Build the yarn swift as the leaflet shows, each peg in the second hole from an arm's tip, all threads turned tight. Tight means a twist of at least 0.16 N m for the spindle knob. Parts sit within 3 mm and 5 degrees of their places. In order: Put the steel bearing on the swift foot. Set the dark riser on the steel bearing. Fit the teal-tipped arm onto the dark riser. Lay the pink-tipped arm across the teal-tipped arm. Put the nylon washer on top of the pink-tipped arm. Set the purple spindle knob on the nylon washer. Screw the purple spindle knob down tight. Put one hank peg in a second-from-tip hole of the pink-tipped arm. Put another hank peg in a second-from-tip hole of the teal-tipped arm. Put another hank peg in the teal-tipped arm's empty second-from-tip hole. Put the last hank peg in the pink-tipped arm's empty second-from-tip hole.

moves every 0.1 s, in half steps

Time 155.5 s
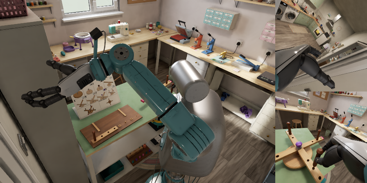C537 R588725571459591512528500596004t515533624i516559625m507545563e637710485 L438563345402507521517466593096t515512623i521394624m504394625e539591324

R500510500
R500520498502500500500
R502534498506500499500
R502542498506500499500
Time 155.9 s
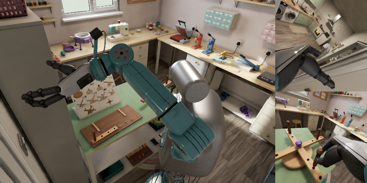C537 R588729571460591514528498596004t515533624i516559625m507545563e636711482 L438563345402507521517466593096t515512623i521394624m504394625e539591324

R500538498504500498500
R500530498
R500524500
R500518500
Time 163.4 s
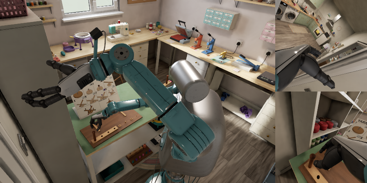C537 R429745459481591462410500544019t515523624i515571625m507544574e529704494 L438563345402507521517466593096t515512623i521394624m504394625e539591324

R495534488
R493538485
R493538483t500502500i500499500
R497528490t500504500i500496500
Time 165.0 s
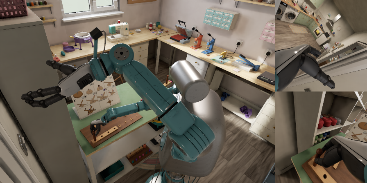C537 R428755455481591462410500544005t515532624i516560625m507544573e528705487 L438563345402507521517466593096t515512623i521394624m504394625e539591324

Rt501510497m500500497
Rt501511497i502489496m500500497
Rm500500497
R500490500t501511497m500500497
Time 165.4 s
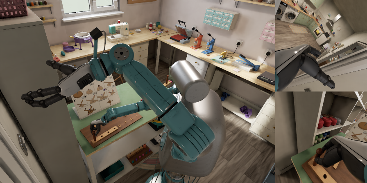C537 R428755455481591462410500544004t515533624i516559625m507544570e528705487 L438563345402507521517466593096t515512623i521394624m504394625e539591324

R502478500i501489496m500500497
R505464506t501512496m500500497
R511452513t501513496m500500497
R523446534500504500500i502488496m500500497
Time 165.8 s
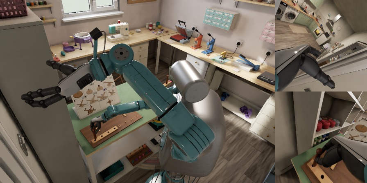C537 R429747456481591462410500544004t515533624i516559625m507544566e529705491 L438563345402507521517466593096t515512623i521394624m504394625e539591324

R537446555500510500500
R548452572500516500500t502514495i503486495m500501498e538512567
R553458581500520498500
R555464585498524498500t502514496i502486495
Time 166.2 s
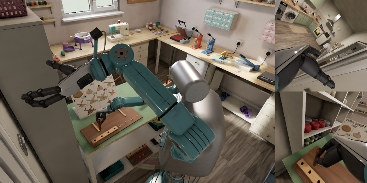C537 R438737471477591465416499554004t515533624i517559625m507545563e536708504 L438563345402507521517466593096t515512623i521394624m504394625e538591324

R553466587498526500500
R553470589500528500500
R555474591500530498500e544500548
R557476591500532498500e544496546
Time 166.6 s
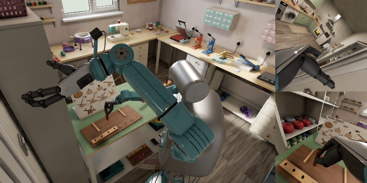C537 R450730490470590470429500570004t515533624i516559625m507545563e547709515 L438563345402507521517466593096t515512623i521394624m504394625e539591324

R557476589500534498500e543496542
R557478589500534498500e543496538
R557480589500534500500e543494534
R559482587502536500500e545492532
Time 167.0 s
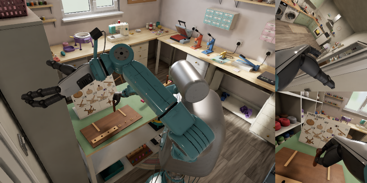C537 R462725509463590478448500586004t516533624i516559625m507545563e557708523 L438563345402507521517466593096t515512623i521394624m504394625e539591324

R563482588502536498500
R563484586500534498500
R565486584500534498500
R567488582500534500500
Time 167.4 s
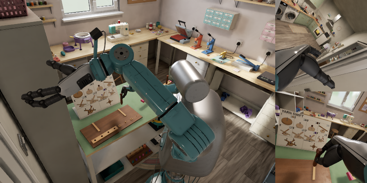C537 R476721528459591488472500596004t516533624i516559625m507545563e567706530 L438563345402507521517466593096t515512623i521394624m504394625e539591324

R570488580500532500500e554482531
R574490576500530498500
R576490575500528498500
R578494571500526498500
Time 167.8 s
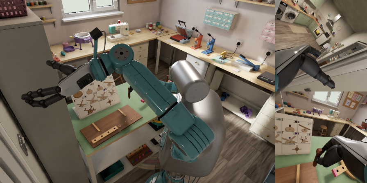C537 R492719545458591497495500600004t516533624i516559625m507545563e580702536 L438563345402507521517466593096t515512623i521394624m504394625e539591324

R583496567502524500500
R587498564502520500500
R589502558500514498500
R590508552500508498500
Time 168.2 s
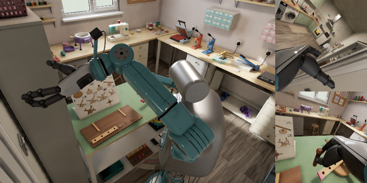C537 R510718559458590504509500600004t516533624i516559625m507545563e598698537 L438563345402507521517466593096t515512623i521394624m504394625e539591324

R590514548
R581518539
R568522528
R547522518
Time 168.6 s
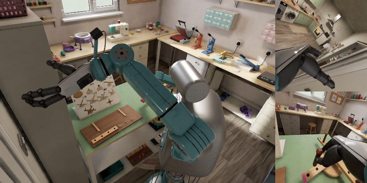C537 R528722567458591504510500600004t516533624i516559625m507545563e615700529 L439563345402507521517466593096t515512623i521394624m504394625e539591324

R525520512e523502484
R509512507
hold
hold
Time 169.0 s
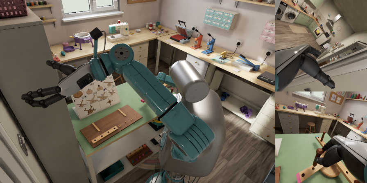C537 R531725569458591505510500599004t516533624i516559625m507545563e619700527 L438563345402507521517466593096t515512623i521394624m504394625e538591324

hold
hold
R500510498
R502522496502500500500
R504534496504500500500
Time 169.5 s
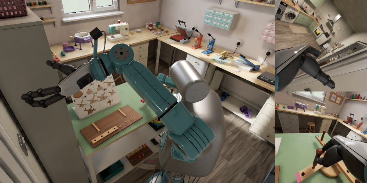C537 R531728569458591505510499599004t516533624i516559625m507545563e619701526 L438563345402507521517466593096t515512623i521394624m504394625e538591324

R502542496504500502500
R502540498
R502532498e505504490
R500524500
